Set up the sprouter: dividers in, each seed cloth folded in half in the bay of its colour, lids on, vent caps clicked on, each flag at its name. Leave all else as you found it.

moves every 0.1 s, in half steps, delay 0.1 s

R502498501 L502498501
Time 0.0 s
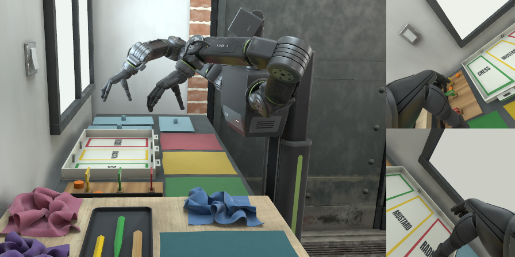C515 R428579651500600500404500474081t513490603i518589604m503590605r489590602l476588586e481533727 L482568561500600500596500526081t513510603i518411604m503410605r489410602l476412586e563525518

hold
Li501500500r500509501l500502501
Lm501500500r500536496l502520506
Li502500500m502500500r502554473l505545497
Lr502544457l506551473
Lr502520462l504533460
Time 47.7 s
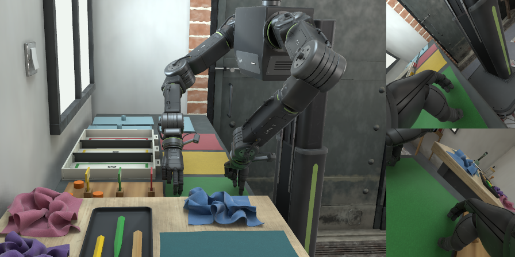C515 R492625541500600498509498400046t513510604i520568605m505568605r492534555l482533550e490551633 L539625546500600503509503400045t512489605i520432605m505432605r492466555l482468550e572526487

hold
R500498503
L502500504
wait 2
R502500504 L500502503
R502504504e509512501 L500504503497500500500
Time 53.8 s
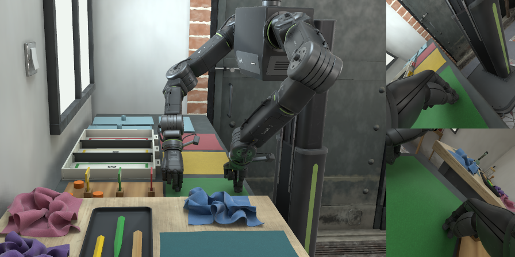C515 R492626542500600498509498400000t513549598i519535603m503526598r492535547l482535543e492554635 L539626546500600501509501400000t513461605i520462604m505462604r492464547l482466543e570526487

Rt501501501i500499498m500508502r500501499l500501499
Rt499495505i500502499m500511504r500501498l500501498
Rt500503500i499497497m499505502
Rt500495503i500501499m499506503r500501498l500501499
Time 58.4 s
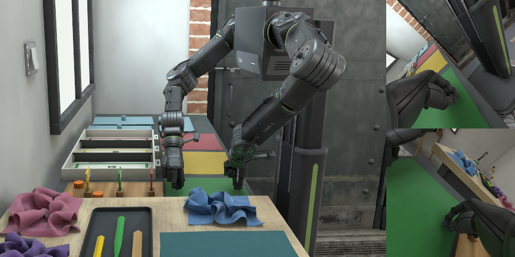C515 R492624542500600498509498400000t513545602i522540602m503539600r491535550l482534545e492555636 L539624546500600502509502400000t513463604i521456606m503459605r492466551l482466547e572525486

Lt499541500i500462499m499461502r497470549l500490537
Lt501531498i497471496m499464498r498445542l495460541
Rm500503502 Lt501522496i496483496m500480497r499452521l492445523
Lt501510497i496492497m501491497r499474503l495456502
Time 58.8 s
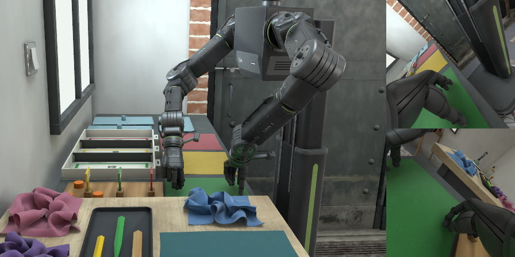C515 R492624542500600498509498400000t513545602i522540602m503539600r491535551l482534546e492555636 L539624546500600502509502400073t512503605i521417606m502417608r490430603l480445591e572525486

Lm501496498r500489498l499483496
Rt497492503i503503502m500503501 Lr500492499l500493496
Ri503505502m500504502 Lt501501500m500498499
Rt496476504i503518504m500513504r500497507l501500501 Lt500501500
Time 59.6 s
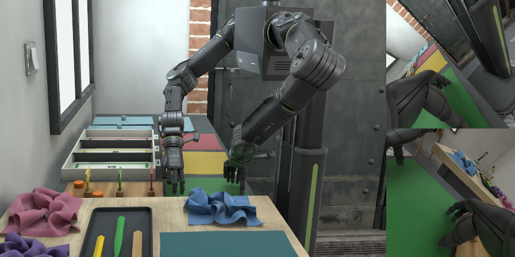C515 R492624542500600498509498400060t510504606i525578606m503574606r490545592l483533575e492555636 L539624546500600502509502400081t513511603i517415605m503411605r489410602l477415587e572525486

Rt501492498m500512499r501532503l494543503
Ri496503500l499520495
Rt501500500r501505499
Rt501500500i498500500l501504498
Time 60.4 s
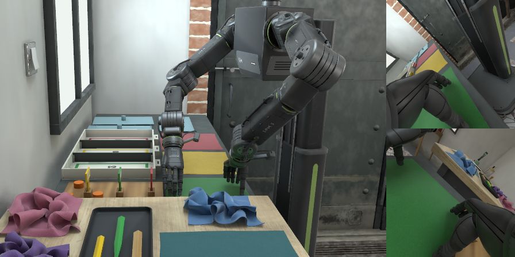C515 R492624542500600498509498400081t512490603i518586605m503591605r490590602l477587586e492555636 L539624546500600502509502400081t513511603i517415605m503411605r489410602l477415587e572525486

Rt501500500
R500500503
R500502503t500499500 L502502501
R502506501e511512498 L502506501
R502508501e517516497 L502508501
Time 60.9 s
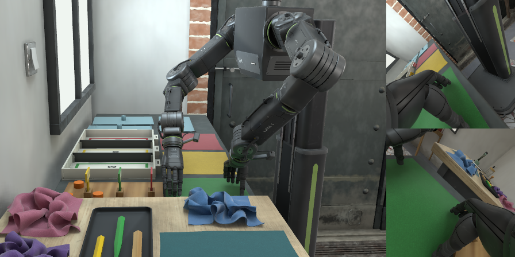C515 R492624542500600498509498400081t513489603i518586605m503590605r490590602l477588586e492555636 L539624546500600502509502400081t513511603i517415605m503411605r489410602l477415587e572525486

R503510502e517518497 L502508501
R502510501 L502508501
R502510501
L499504502
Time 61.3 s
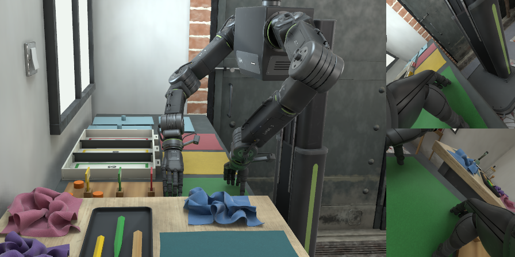C515 R492626542500600498509498400081t513489603i518586605m503590605r490590602l477588586e495558636 L539626546500600502509502400081t513511603i517415605m503411605r489410602l477415587e571526487

hold
hold
Rt500502501i500501500m500499500r500499500l500499501 L500500503t500495501i500498499m500501500r500501500l500501501
Rt500507501i500495500m500493500r500494500l500495503 Lt500491501i500504500m500507500r500507500l500505503
Rt500512501i500490500m500488500r500488500l500491504 Lt500491501i500510500m500512500r500512500
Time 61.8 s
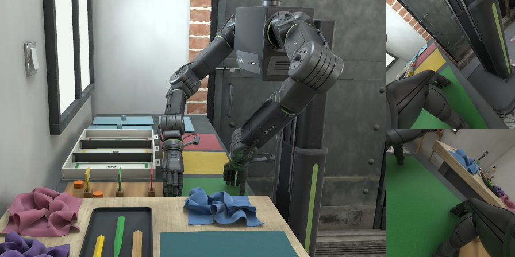C515 R492626542500600498509498400081t513489603i518586605m503589605r490590602l477587586e495558635 L539626546500600502509502400081t513510603i518415605m503411605r489410602l477415588e571527487

Rt500509501m500487500r500489500l500492504 Lt500492501m500512500r500511500l500504502
Rt500509501i500496500m500494500r500496500l500498501 Lt500493500i500507499m500505500r500504500l500503501
Rt500502501i500498500m500495501r500497500l500498501 Lt500494500i500501499m500503500r500503500
Rt501516501i499494500m500497500r500495500l500495502 Lt500487501i500504500m500504500r500506500l500504501
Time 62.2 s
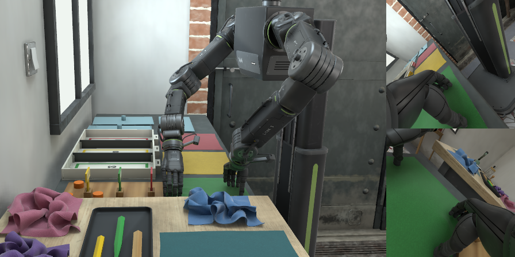C515 R492626542500600498509498400070t512496604i518577605m504579605r490578602l477579590e495558635 L539626546500600502509502400067t513502604i518423606m503422605r489422602l477422590e571527487

Rt502534499i499485500m500492500 Lt501471498i500513500m500510499r500507500l500504501
Rt503549492i499478498m500488499 Lt502462495i500518499m500512499r500506500l500504501
Rt503546490i500481497m500488499r500496500l500497500 Lt502471496i500512499r500505500l500504500
Rt503532491i500488497m500489499r500492500l500492500 Li500509499m500510500r500509500l500509500
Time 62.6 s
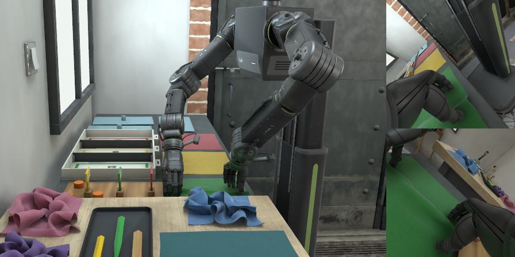C515 R492626542500600499509499400044t512511605i517562605m504572605r490573602l477575592e495558635 L539626546500600501509501400038t513483604i518435605m503430604r490428602l477427592e571526487

Rt500506497i500492498m500487499r500487500l500488500 Lt500501500m500509500r500513500l500513500
Rt499492504i500496500m500490500r500484500l500485500 Lt499506502r500512500l500511500
Rt499489505i500499501r500487500l500488500 Lt499507503i500504500r500508500l500508500
Rt499490504r500491499l500492499 Lt499506502m500501501r500505499
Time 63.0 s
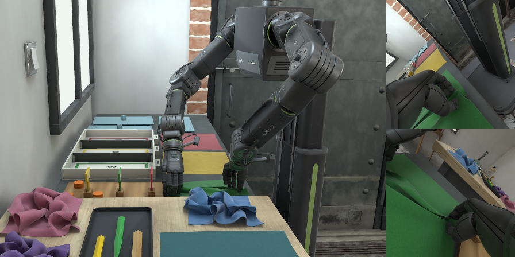C515 R492626541500600498509498400005t514538599i517551603m504560604r490560603l477562592e495558635 L539626546500600502509502400018t514471602i518440605m503441604r490441603l477439592e571527487

Rt499486504i501508502m500499501r500500499l500500499 Lt499504501i500502500m500501501l500503500
Rt499483502i501513501m500505501r500510500l500510500 Lr500504500l500503500
Rt499477502i500521501m500513501r500513501l499515501 Lt500503501m500501500r500503500
Rt499470500i500526499m500521500r500516501l500518500
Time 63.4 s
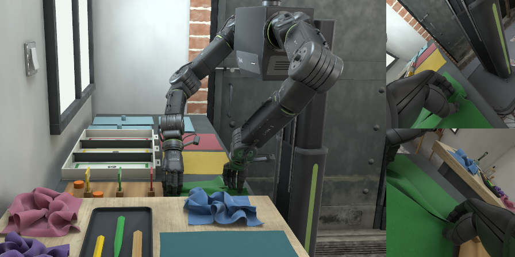C515 R492626541500600498509498400019t513527603i518556605m504559605r490556602l476558592e495558635 L539626546500600502509502400022t513476603i518441605m503442605r490445602l477444592e571527487

Rt500469499i500518499m500520499r500513500l501513499
Rt500472497i500505500m500511499r500510499 Lm500501500
Rt500477497i500497501m500499500 Lr500502500
Rt500485497m500495501l500501500 Ll500501500
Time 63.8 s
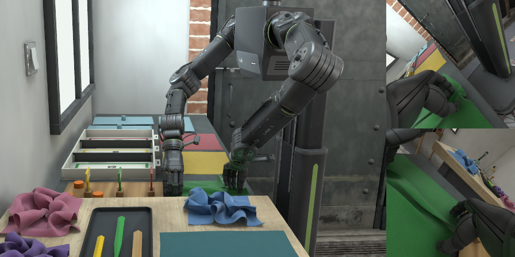C515 R492626541500600498509498400067t513501604i518580604m503581604r490574603l477577591e495558635 L539626546500600502509502400021t513475604i518441605m503443605r490446602l477446592e571527487

Rt500494498m500494501
Rt500510502i500498500m500493501
Rt500515503i500499500m500492500
Rm500491500
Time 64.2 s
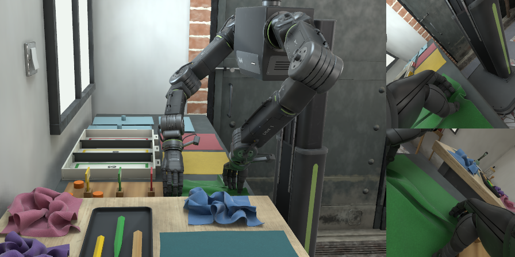C515 R492626541500600497509497400077t513489602i518576605m504581605r490576602l477577591e495558635 L539626546500600502509502400021t513475604i518441605m503444605r490447603l477446592e571527487

Rt500509501
Rt500509501m500494500
Rt500509501
Rt500509501
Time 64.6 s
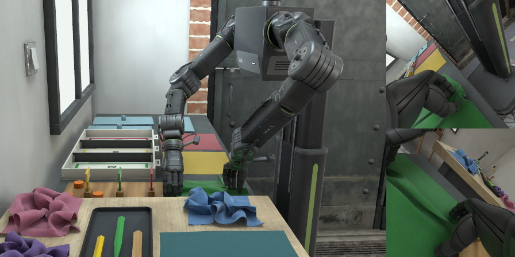C515 R492626542500600498509498400064t513499604i518576605m504575605r490576602l477577591e495558635 L539626546500600502509502400020t513475604i518442605m503444605r490447603l477446592e571527487

Rt500510501
Rt500505501i500498500m500495500r500497500l500495501 Lt500501500i500502500m500501500
Rt500503500i500495500m500494500r500495500l500493501 Lt500496499i500504500m500502500
Rt500502500r500495500 Lt500494499i500505500
Rt500502500i500495500r500495500l500495500 Li500506499m500502500r500502500l500501500
Ri500495500m500495500r500495500l500496500 Lt500496499i500506499m500502500l500502500
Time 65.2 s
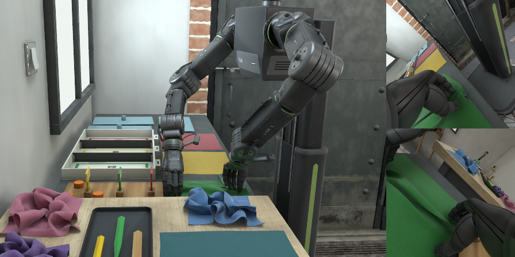C515 R492626541500600498509498400061t512499604i518571605m504572605r490571602l477570592e495558635 L539626547500600502509502400016t513472603i518442606m503445605r490447603l477447592e571527487

Ri500495500r500495500l500496500 Lt500497500i500506499m500503500r500503500
Ri500495500m500495500r500495500l500496500 Li500505499l500502500
Ri500495500m500495500r500495500l500496500 Lt500497500i500506499r500502499
Ri500495500r500495500l500496500 Lt500497499m500502499r500503499l500502500
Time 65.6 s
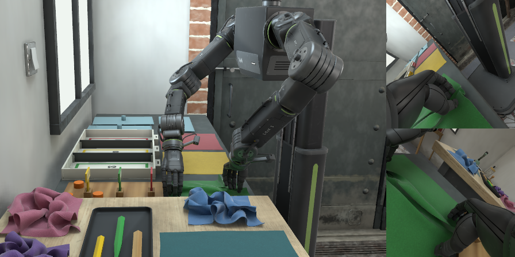C515 R492626541500600498509498400058t513498604i518566605m504571605r490565602l477565592e495558635 L539626546500600502509502400009t513469603i518446605m503448605r490450603l477449592e571527487

Ri500495500m500495500r500495500l500496500 Lt500497499i500505499l500502500
Ri500494500m500495500r500495500l500495500 Lt500497499m500502500l500502500
Ri500494500m500495500r500495500l500495500
Ri500494500m500495500r500495500l500495500 Lr500501500
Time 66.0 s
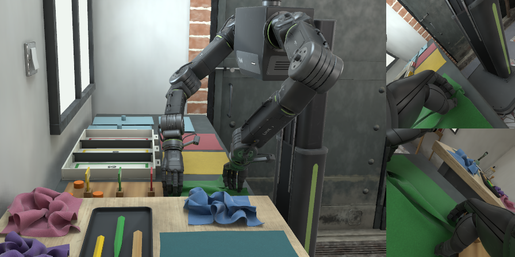C515 R492626541500600498509498400054t513499604i518564606m504567605r490559602l477560592e495558635 L539626546500600502509502400005t513467602i518449605m503450604r490452602l477451592e571527487

Ri500492499m500495500r500495500l500495500 Lt500498500m500501500r500502500l500501500
R501504506i500497499m500495500r500495500l500494500
Rm500495500r500495500l501494500 Li500503500
Rm500495500r500495500l501494500 Lt500497499m500502500r500502500l500501500
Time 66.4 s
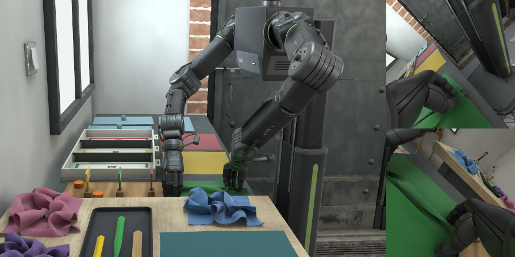C515 R492626541500600498509498400050t512500604i518561606m504563605r490553602l476553592e495558635 L539626546500600502509502400003t513467603i518451604m503451605r489453602l476452592e571527487

Rt500501500r500495500l500494500
Rt500507501i500498500m500498500r500506500l500507500 Lt500496499i500503499m500502500r500503500l500502500
Rt500512501i500496500m500497499r500507500
Rt501512501
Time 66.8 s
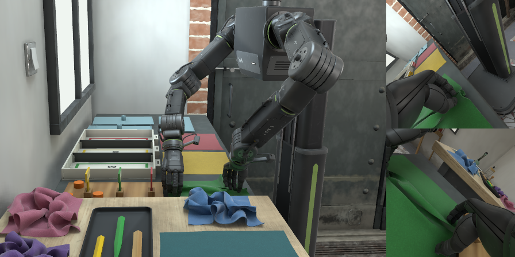C515 R492626541500600497509497400048t512501604i518559605m503563606r490552602l476552592e495558635 L539626546500600502509502400001t513466603i518452604m503453605r489454603l476454592e571527487

Ri500497499
Rt501511500i500498499m500498499 Lm500501500
Rm500498500r500499500
Rl500499500 Li500503500
Ri500499500 Lt501496499
Rt501511500m500499500r500499500 Lr500501499l501501500
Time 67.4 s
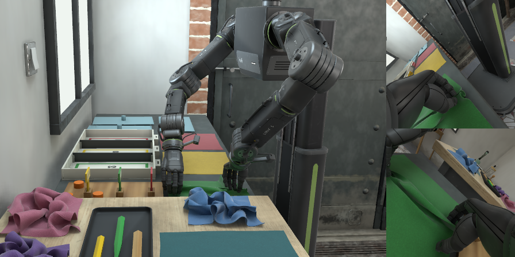C515 R492626542500600499509499400041t512504605i518555604m504559605r490555602l477557592e495558635 L539626546500600502509502400000t513466603i518453605m503454605r489455603l476454592e571527487

Rt501513500i500498500m500498500l500499500 Lm500501500r500502499
R502502501i500498500r500499500 Lt500495499i499503499r500502500
Rt501514499i500497499m500497499r500498500l500498500 Lm500502500l500501500
Rt501514499i500497500m500497499 Lt500494498m500502499
Rt501514499i500496500m500496500r500496500l500496500 Lt501494498i500504499r500502500l500501500
Rt501513499i500496500m500496500r500496500l500496500 Ll500501500
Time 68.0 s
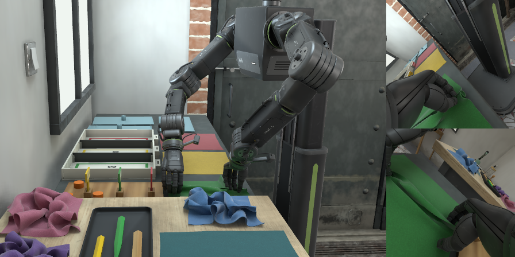C515 R492626542500600499509499400033t513509605i518551604m504556604r490553602l477554592e495558635 L539626546500600502509502400000t513466603i517453605m503454605r489457603l477456592e571527487

Rt501514499i500496500m500495500r500495500l500495500
Rt501513498i500496499m500495499r500496500l500496500
Rt501513498i500496499m500496499r500496500l500496500
Rt501512498i500496499m500496500r500496500l500496500
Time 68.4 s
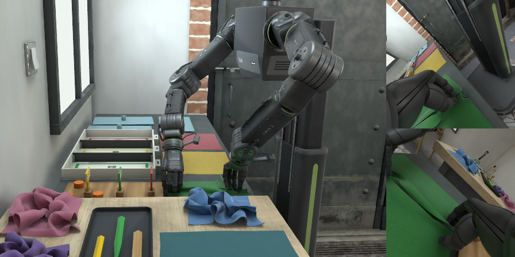C515 R492626542500600499509499400021t513515604i518547604m504551604r490547602l476549592e495558635 L539626546500600502509502400000t513466603i518453605m503455605r489458603l477457592e571527487

Ri500496500m500497500
Rt500508499m500497500r500497500l501497500
Rt500507499i500497500m500497500r500497500l501497500
Rt500507499i500496500m500496500r500496500l500496500
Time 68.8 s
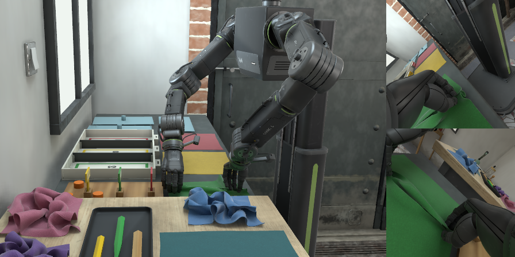C515 R492626542500600498509498400009t513524603i518542604m504547604r490543602l476545592e495558635 L539626546500600502509502400000t513466603i518453605m503455605r489458603l477457592e571527487

Rt500507499i499496500m500496500r500496500l500496499
Rt500506499i499496499m500496499
Rt500506499i499494499m500495500
Ri500494498
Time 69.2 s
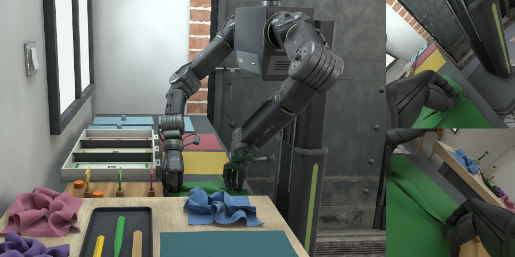C515 R492626542500600498509498400002t513527603i517541604m503543604r490539603l477540591e495558635 L539626546500600502509502400000t513466603i518453605m503455605r489458603l477457592e571527487

Rt501507499m500497500
Rt501508498i500493497m500497499
Rm500496499
Ri499493497
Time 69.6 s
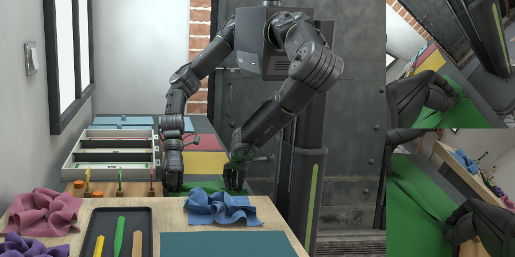C515 R492626542500600498509498400000t513528604i518540605m503540605r490539602l477540591e495558635 L539626546500600502509502400000t513466603i518453605m503455605r489458603l477457592e571527487

Rt500508498
Rt500509498
Rt501511497i498492497m501497499 Lt501492497i500505498m500502499
R500496503t501512496i498491496m501496498 L502498501t501489496i500507498m500503499
R500492503t501513496i499490496 L502492501500498500500t501488496
R500484503m500496498 L500484503i499507497
R500476503500498500500 L500476503i499508497m500504499l500501500
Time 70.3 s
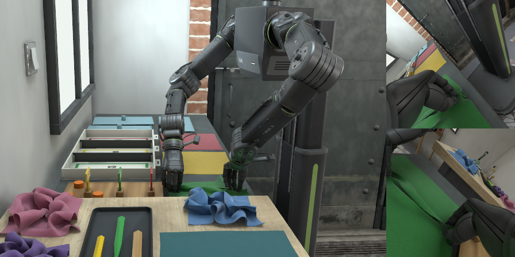C515 R492626542500600498509498400000t513528604i517540605m504539605r490539602l477540591e495558635 L539626546500600502509502400000t513464603i518453605m503455605r489458603l477457592e571526487

R502470501t501514495m500495498 L501472506500498500500t502489496r500501499
R502470501i496493497 L503472507
R502468501500498500500 L501470506t502489495i499509497m501504498r500501500l500501500
R500466503 L502466504t502488495
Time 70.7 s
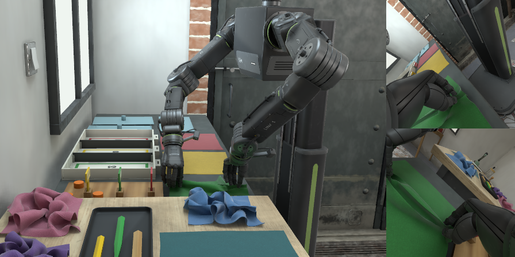C515 R492622542500600498510498401000t513528604i521538604m503537605r490539602l477540591e493557636 L539622547500600502510502401000t512464603i518453606m503455605r489459602l477458592e573524486

R500460503 L499462504500498497500
R502458504 L502460504
R502456504 L501456506501500496500
R502454504 L502456504
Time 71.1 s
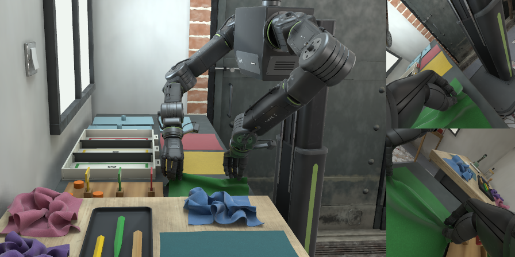C515 R492616542500600498511498401000t513528604i521538604m503537605r490538602l477540591e491555638 L539616547501600502511502401000t512464603i518453606m504456605r489460602l477458592e577521486

R500454503 L499454504501500496500
R500454503 L499456504
R499456504 L499456504501500496500
R500456507 L498456506501500496500
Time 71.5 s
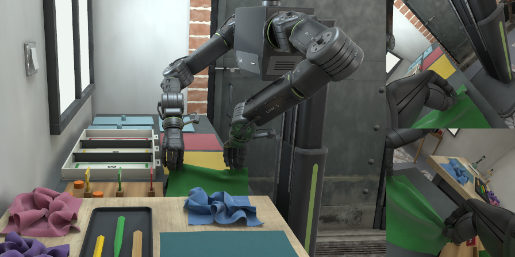C515 R492608542500600498511498401000t513528604i521538604m503537605r490538602l477540591e488552639 L539608547503600502511502401000t512464603i518453606m504456605r489460602l477458592e581518485

R497456510 L495456511501500496500
R494456515499500502500 L492458514501500496500
R489458519499500504500 L489460519501500496500
R488462521499500504500 L488464521501500496500
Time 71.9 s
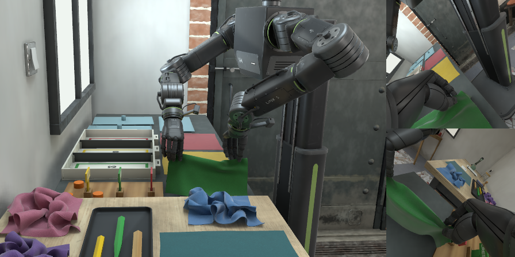C515 R491601543500600498511498401000t513528604i521538604m503537605r490538602l477540591e486550641 L538601548505600502511502401000t512464603i518453606m504456605r489460602l477458592e583516485

R488466521499500504500e480478518 L487466522501500496500
R488468521499500504500 L487468522501500496500
R491472520 L491472520501500496500
R492476519500500503500 L490476517501500496500
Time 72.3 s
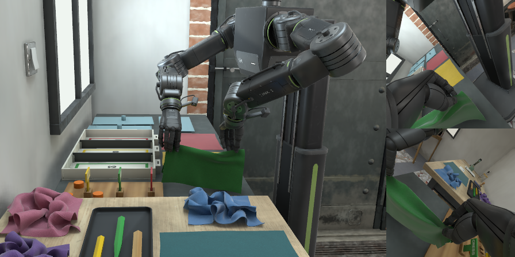C515 R489595546497600498511498401000t513528604i521538604m503537605r490538602l477540591e482546644 L536595551508600503511502401000t512464603i518453606m504456605r489460602l477458592e582516485

R495482514 L492482514
R496488509500500503500 L495488511
hold
R499496504
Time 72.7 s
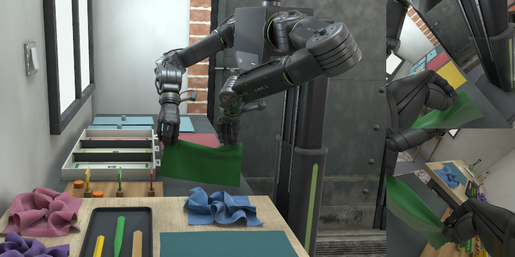C515 R488592548496600498511498401000t513528604i521538604m503537605r490538602l477540591e481545646 L534592553510599503511502401000t512464603i518453606m504456605r489460602l477458592e579516485

hold
hold
hold
hold
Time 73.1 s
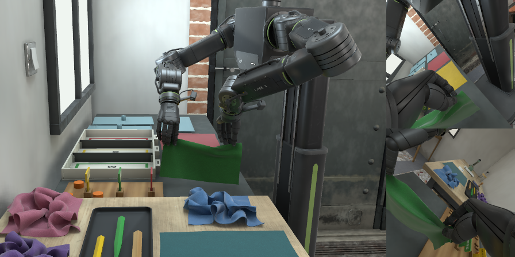C515 R487591548495600498511498401000t513528604i521538604m503537605r490538602l477540591e481544647 L534592554510599503511502401000t512464603i518453606m504456605r489460602l477458592e579516485

hold
hold
hold
hold
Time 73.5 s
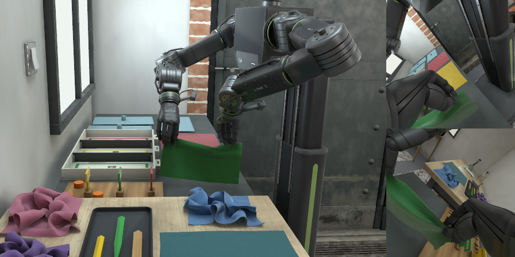C515 R487591548495600498511498401000t513528604i521538604m503537605r490538602l477540591e481544647 L534592554510599503511502401000t512464603i518453606m504456605r489460602l477458592e579516485

hold
hold
hold
hold
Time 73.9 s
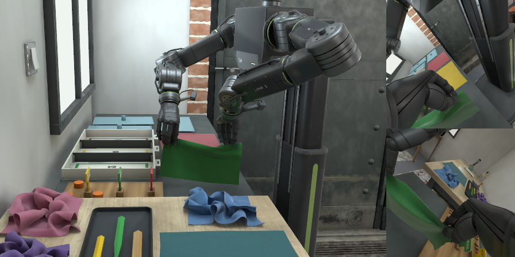C515 R487591548495600498511498401000t513528604i521538604m503537605r490538602l477540591e481544647 L534592554510599503511502401000t512464603i518453606m504456605r489460602l477458592e579516485

hold
hold
hold
hold
R497498505 L497496505
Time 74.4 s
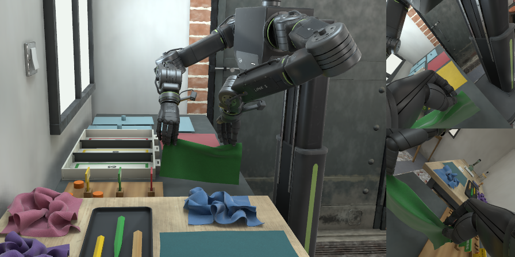C515 R487591548495600498511498401000t513528604i521538604m503537605r490538602l477540591e481544647 L534592554510599503511502401000t512464603i518453606m504456605r489460602l477458592e579516485

R493498507 L491496509
R485498511499500502500 L485494511
R481496513 L481494513499500502500e471498499
R476496517 L474492516
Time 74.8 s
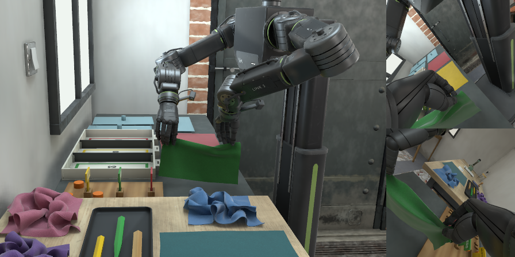C515 R486591549495600498511498401000t513528604i521538604m503537605r490538602l477540591e480544647 L533591554510599503511502401000t512464603i518453606m504456605r489460602l477458592e578516485

R469496520500500503500 L469490520
R463496525499500504500 L463488525500500503500
R457496526499500504500 L457486526499500504500
R452496530499500504500 L452484530
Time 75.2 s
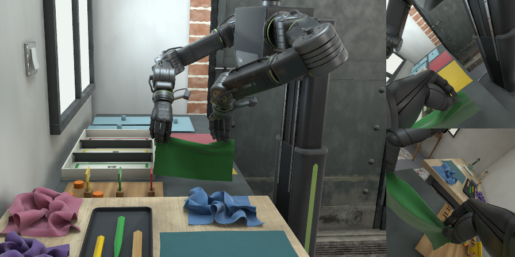C515 R481591552493600498511498401000t513528604i521538604m503537605r490538602l477540591e479543650 L528590557509600503511502401000t512464603i518453606m504456605r489460602l477458592e571516485

R447496534499500504500 L447484534499500504500
R443496536500500507500 L443484536499500504500
R440496536 L439486538
R439496538500500507500 L439488538499500504500
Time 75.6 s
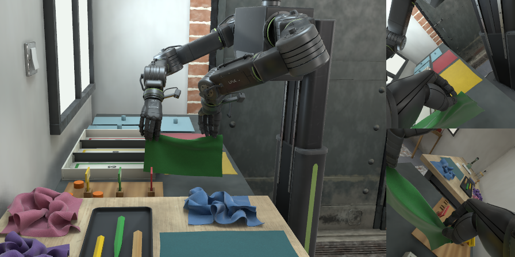C515 R472591557491600497511498401000t513528604i521538604m502537605r490538602l477540591e478542655 L519587562507600502511502401000t512464603i518453606m504456605r489460602l477458592e561517486

R441496539498502506500 L440488541e427498520
R441496542500502507500 L440490541501500506500e429498524
R441496542500502507500 L441490542e429498528
R441498542500502507500 L441492542
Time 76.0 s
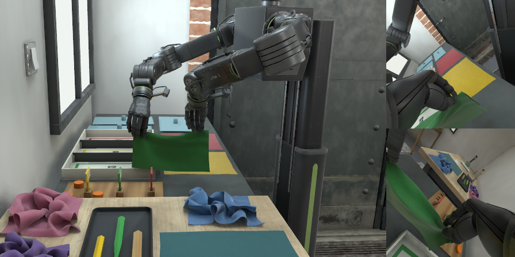C515 R461590563487599497510498401000t513528604i521538604m502537605r490538602l477540591e477540660 L508586568506600502511502401000t512464603i518453606m504456605r489460602l477458592e549517489

R441500542500502507500 L440494543
R442500544500502507500 L440494543499500504500
R442498544499502509500 L442496544
R442498544499502509500 L443496543
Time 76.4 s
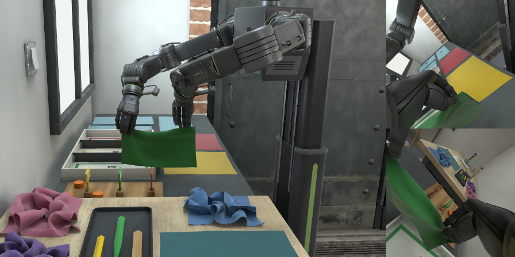C515 R451590570483598497509498400000t513528604i521538604m502537605r490538602l477540591e476539664 L498585575504600502510502401000t512464603i518453606m504456605r489460602l477458592e538518495

R443498543499502509500 L443496543
R443500543500502507500 L443496543500498503500
R443500543500504507500 L440496543
R443500543500504507500 L441498542e449504545
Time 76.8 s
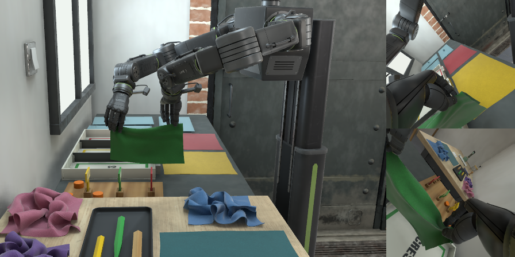C515 R441590577478598496509498400000t513528604i521538604m502537605r490538602l477540591e476538669 L487584582503600502511502401000t512464603i518453606m504456605r489460602l477458592e528519501

R443498543499504509500 L443498543499500504500e449502547
R443498543500502510500 L443496543e450500550
R443498543500502510500 L443496543
R444498541499502509500 L444496541
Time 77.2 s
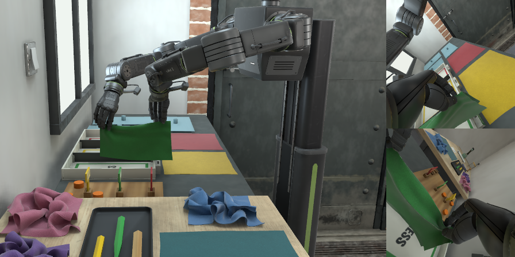C515 R430590584474597496507498400000t513528604i521538604m502537605r490538602l477540591e476538671 L477584589502600502511502401000t513464603i518453606m504456605r489460602l477458592e520519509

R446500538500502507500 L446496538500500503500
R450500536500502507500 L450496536
R457500533500502507500e495492497 L455496532
R463498528e498492496 L463498528
